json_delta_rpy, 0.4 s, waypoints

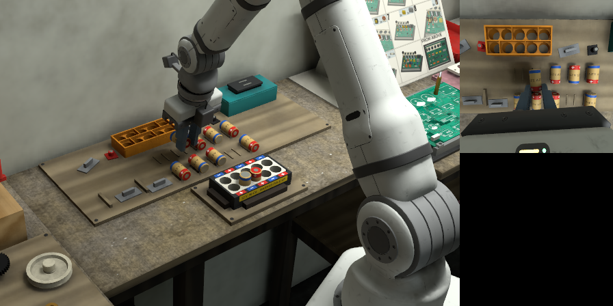R 572 -228 43, 18 -8 -98, -28 -96 3, 21. Camera -92 792 848, 40 -72 -56, -86 -51 5

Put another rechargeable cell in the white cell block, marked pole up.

{"arm": {"position": {"x": -32.5, "y": 15.7, "z": 27.5}, "rotation": {"roll": 0.6, "pitch": 20.3, "yaw": 19.4}, "grip": 0.10}}
